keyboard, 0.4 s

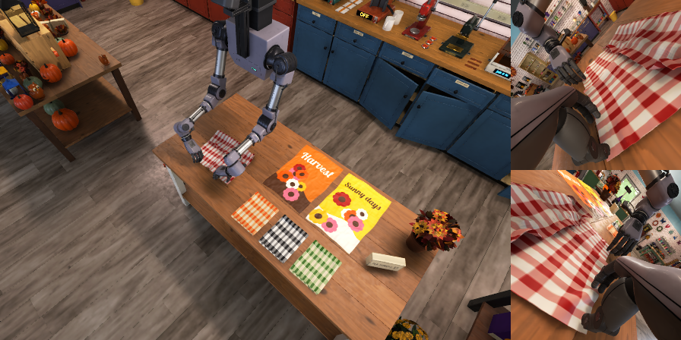R -380 1468 1091, -7 99 -14, 77 -3 -64, 46, tips 15 17 124, 23 77 125, 5 77 125, -13 77 122, -34 78 109. L -193 1470 929, -13 99 -10, 76 3 -65, 45, tips 15 -17 124, 23 -77 125, 5 -77 125, -13 -77 122, -35 -78 109. Base. Camera 1494, 0 83 56, 100 0 0

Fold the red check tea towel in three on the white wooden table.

R> f10 L> f10
